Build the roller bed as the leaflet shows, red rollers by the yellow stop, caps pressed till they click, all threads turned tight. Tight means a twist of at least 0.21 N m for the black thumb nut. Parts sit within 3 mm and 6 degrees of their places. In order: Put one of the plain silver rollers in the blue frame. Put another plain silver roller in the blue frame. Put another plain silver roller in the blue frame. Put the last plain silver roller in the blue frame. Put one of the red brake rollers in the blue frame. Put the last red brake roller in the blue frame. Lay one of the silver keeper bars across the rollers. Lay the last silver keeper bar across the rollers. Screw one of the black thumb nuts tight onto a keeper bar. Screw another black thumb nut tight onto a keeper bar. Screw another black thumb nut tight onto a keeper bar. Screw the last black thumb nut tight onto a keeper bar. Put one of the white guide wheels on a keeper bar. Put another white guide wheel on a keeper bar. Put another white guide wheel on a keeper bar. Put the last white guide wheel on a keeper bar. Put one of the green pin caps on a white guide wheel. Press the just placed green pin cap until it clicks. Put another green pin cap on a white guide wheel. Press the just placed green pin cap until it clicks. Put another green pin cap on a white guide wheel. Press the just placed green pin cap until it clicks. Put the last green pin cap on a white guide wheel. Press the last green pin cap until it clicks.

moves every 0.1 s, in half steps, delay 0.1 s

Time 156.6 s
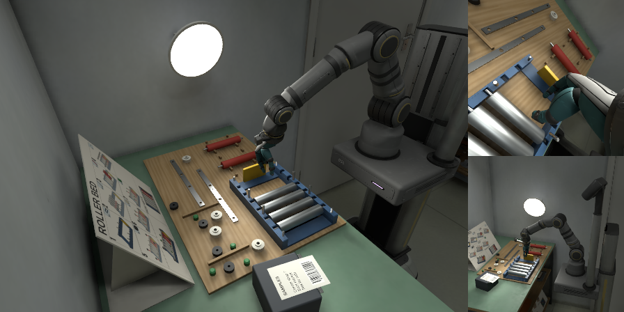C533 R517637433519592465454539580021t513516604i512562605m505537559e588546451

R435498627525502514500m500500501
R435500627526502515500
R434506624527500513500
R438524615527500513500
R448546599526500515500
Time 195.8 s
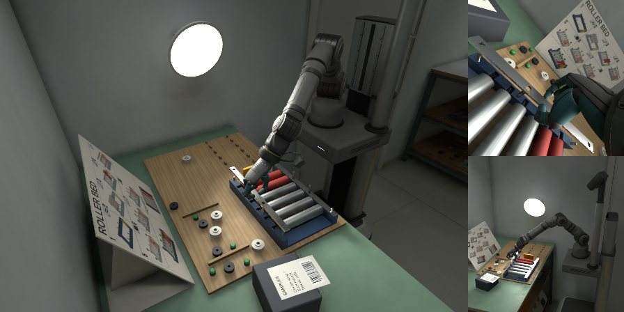C533 R507641407500600500412500452006t515525591i516550592m505537553e565557482

R498510503
R496512502
R497512501
R497514501
R497514501
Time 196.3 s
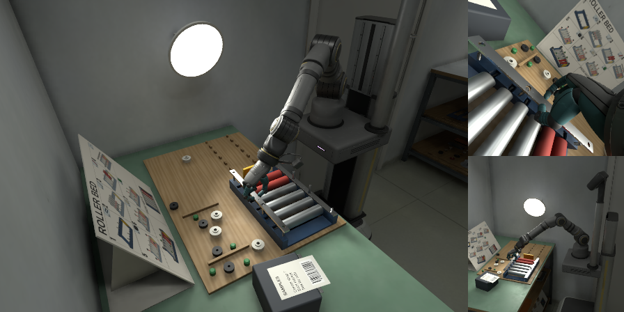C533 R507643407503600499412502452006t515525591i516550592m505537553e563558482

R497514501
R497514501
R497514501
R497514501
R497512501t502517489i503485490e492506497
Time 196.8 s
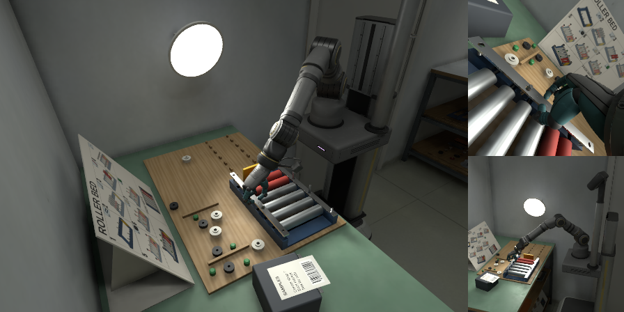C533 R506646407502600499412502452006t515525591i516549592m505537553e563560480

R497512501
R498512503
R498514503
R500514504
R501510503
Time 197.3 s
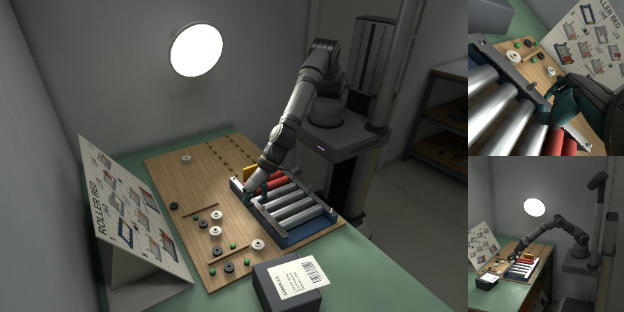C533 R506649407502600499412502452006t515525591i515550592m505537553e562561480

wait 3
Rt501509496i502491496
Rt500499500i500499500
Ri500501500
Rt500498500i500502500
Rt500497500i500503500
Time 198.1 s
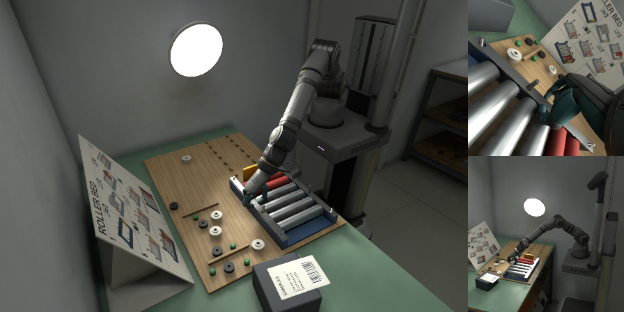C533 R507650408502600499412502452007t515524591i515551592m505537553e563561479

Rt500497500i500503500
Rt500495500i499508500m500499503
R497496501t500498500m500500505
R499476502i499504500m500500505
R499452502t500501500m500500505
